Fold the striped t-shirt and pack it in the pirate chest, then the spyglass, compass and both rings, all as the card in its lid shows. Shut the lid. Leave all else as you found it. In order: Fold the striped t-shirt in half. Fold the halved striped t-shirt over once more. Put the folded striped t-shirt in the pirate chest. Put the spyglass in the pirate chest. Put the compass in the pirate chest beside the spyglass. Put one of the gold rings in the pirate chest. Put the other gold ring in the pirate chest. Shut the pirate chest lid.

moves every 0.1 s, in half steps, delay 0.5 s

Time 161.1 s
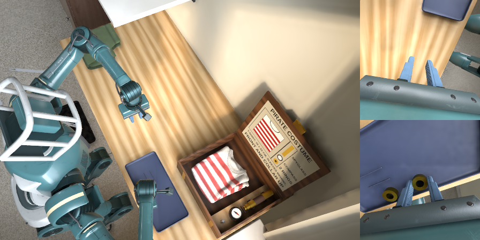C564 R481820311500600500532500405032e479755236 L467785388500600500412500452028e418731445

R565458485500522500500
R576462482500522500500
R579468479500522500500
R578474478500520500500
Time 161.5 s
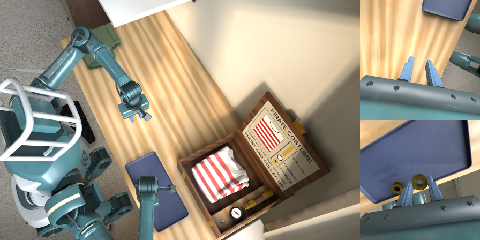C564 R484809311500600500529500404032e479752236 L467785388500600500412500452028e418731445

R576478477500520500500
R573480478498518499500
R571480477499518497500
R572482475499518497500e508484511
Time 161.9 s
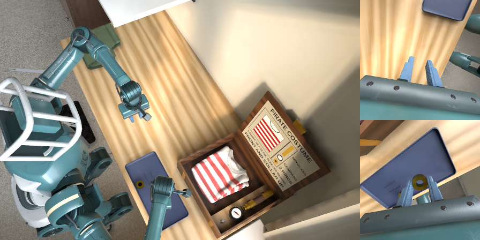C564 R498800308500600500513500401032e478751235 L467785388500600500412500452028e418731445

R574484472500518500500
R574486472500518500500
R573492473498518499500
R573496473499516497500
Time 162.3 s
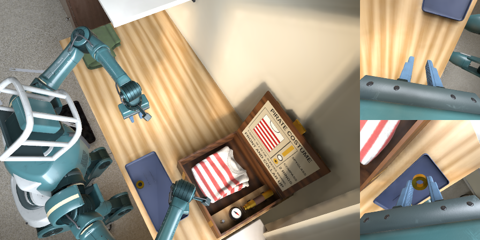C564 R515795304499600500499500400032e480750237 L467785388500600500412500452028e418731445

R576502473501514498500
R579508472501512498500
R575514474498512499500
R564520478498510499500
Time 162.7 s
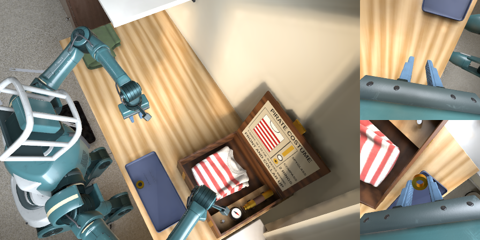C564 R531792298499600500485500401032e482747240 L467785388500600500412500452028e418731445

R542528486
R523534492499502497500
R509522496
R503508499
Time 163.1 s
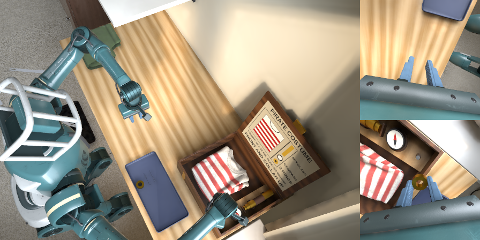C564 R547793292499600501475500403032e486746246 L467785388500600500412500452028e418731445

hold
hold
hold
hold
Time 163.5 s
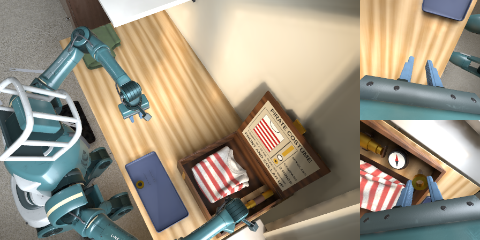C564 R555799290500600500472500404032e490747251 L467785388500600500412500452028e418731445

R500502500
R500506500
R500510500
R501512498
R501512498
R500512500
R500512500
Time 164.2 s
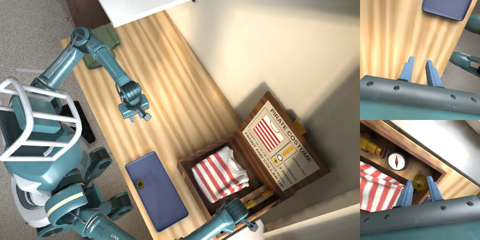C564 R555799290500600500472500404032e490747251 L467785388500600500412500452028e418731445

R500512500
R500510500
R500508500
hold
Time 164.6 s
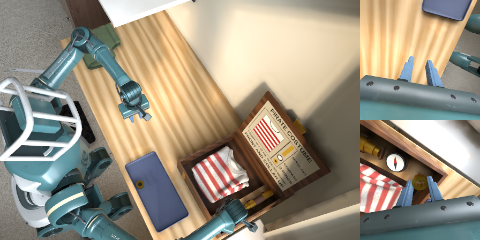C564 R555802290500600500472500404032e490748251 L467785388500600500412500452028e418731445

hold
hold
R500502500
R500506500
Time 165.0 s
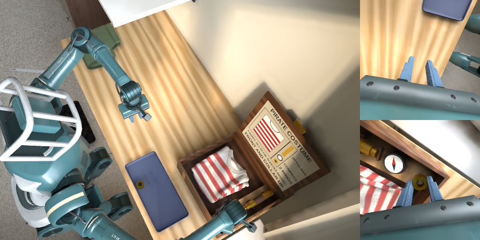C564 R555804290500600500472500404032e490749251 L467785388500600500412500452028e418731445

R500512500e498498499
R500514500e498498499
R499514502
R500516500
R500514500
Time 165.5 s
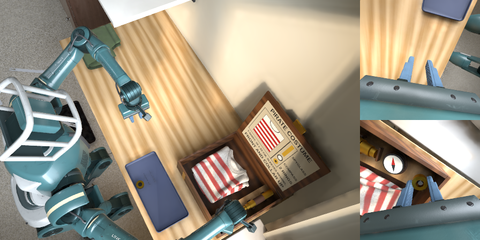C564 R555805290500600500472500404032e490749251 L467785388500600500412500452028e418731445

R500514500
R500512500
R500508500
R500504500
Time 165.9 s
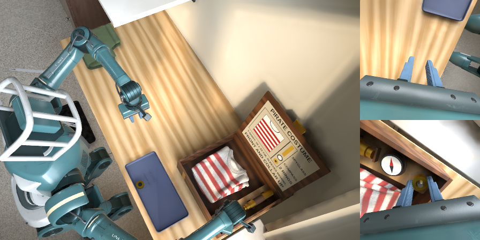C564 R555808290500600500472500404032e490749251 L467785388500600500412500452028e418731445

hold
hold
R500504500500500500510
R500504500500500500505
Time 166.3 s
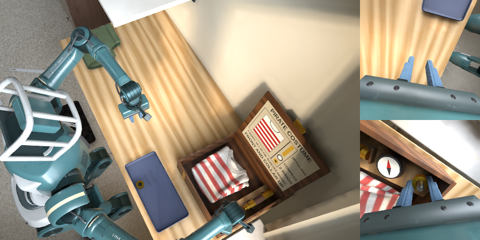C564 R555811290500600500472500404032e491750251 L467785388500600500412500452028e418731445

hold
hold
hold
hold
R500484500
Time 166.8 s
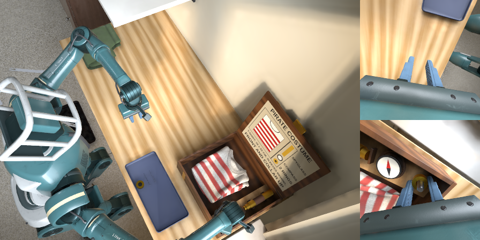C564 R555811290500600500472500404038e491750251 L467785388500600500412500452028e418731445

R500466500
R499444502
R496432503
R490440506500494500500
R482458513500490500503
R464474521499486502500
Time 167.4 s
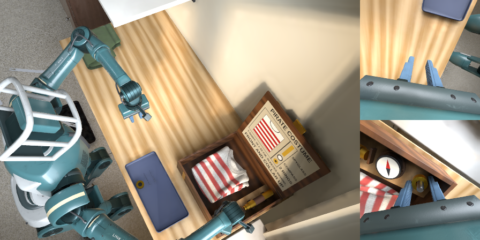C564 R555810290500600500472500404037e491750251 L467785388500600500412500452028e418731445

R445480527501486503500
R429484535502484501500e478494473
R419488536500484500500
R418490538500484500500
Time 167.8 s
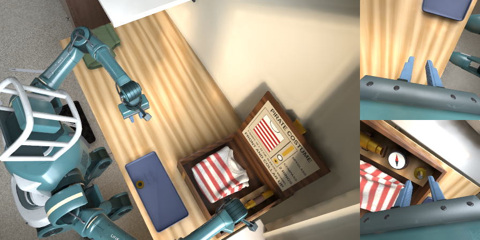C564 R554798290500600500473500404037e490746250 L467785388500600500412500452028e418731445

R421494537499484502503
R427500536501484503500
R430504533501484503500
R431506531500482500500
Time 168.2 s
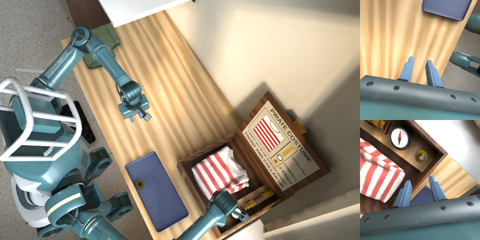C564 R543793296500600500484500401040e487745246 L467785388500600500412500452028e418731445

R431508531500482500500
R434514530501482503500
R434516530501482503500
R434518530500482500500
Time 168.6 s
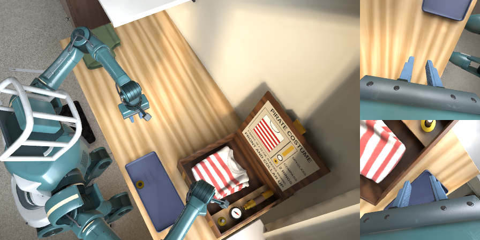C564 R526791303500600500495500400043e483746242 L467785388500600500412500452028e418731445

R434520530500482500503e503492506
R435524529500482500500
R437524530502484501500
R437526528501484503500
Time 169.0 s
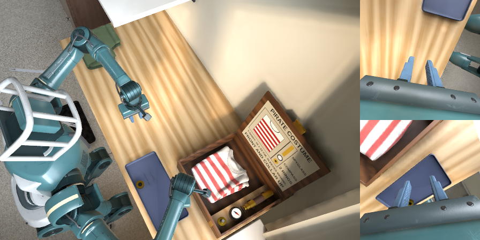C564 R512793310500600500509500400043e482747240 L467785388500600500412500452028e418731445

R440526527499484502500
R442530528500486500500
R445534527500490500500
R446542525500490500500
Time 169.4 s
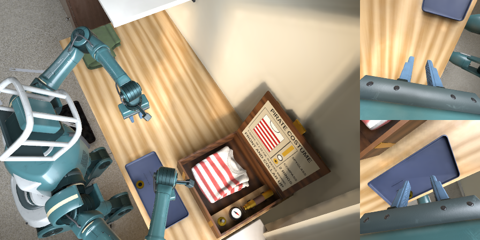C564 R497798316501600500522499402046e483746242 L467785388500600500412500452028e418731445

R449544523500492500500e524492540
R458538519502494501500
R472528514502494501500
R485516508
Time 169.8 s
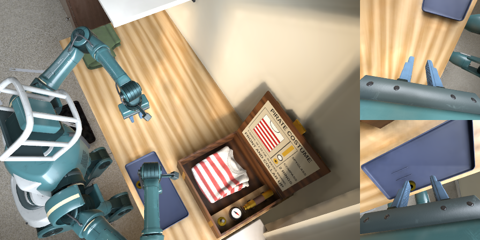C564 R484803321500600500533500406046e486745246 L467785388500600500412500452028e418731445

hold
hold
hold
R502504501
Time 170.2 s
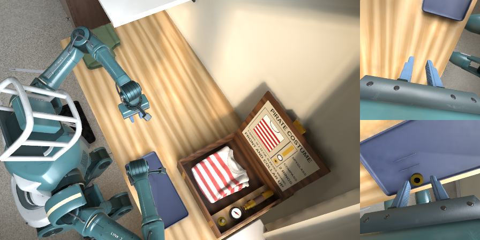C564 R473812326500600500539500408046e491744254 L467785388500600500412500452028e418731445

R502510501
R500514500
R500518500
R500520500
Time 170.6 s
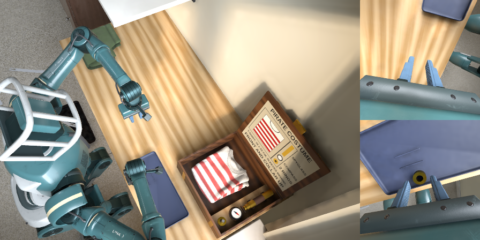C564 R471814327500600500540500408046e492744256 L467785388500600500412500452028e418731445

R500520500
R500516500
R500510500
R500506500
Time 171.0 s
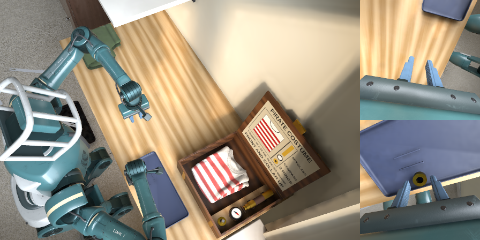C564 R471816327500600500540500408046e493745256 L467785388500600500412500452028e418731445

hold
hold
hold
R500498500498500499493
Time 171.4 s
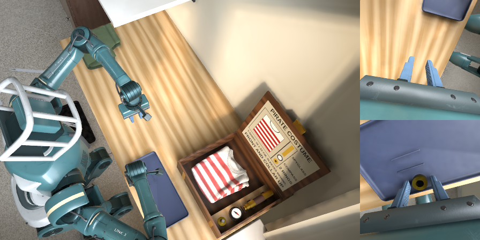C564 R471820327499600500540500408046e494747257 L467785388500600500412500452028e418731445

hold
R500500500500500500493
R500500500500500500493
R500500500500500500493
hold
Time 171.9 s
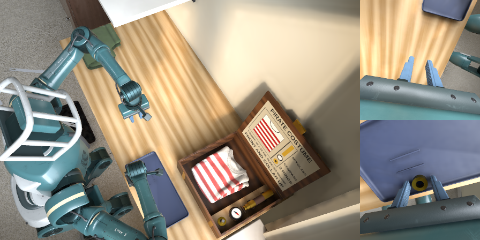C564 R471821327500600500540500408046e494747257 L467785388500600500412500452028e418731445

hold
R500500500500500500493
R500500500500500500504
hold
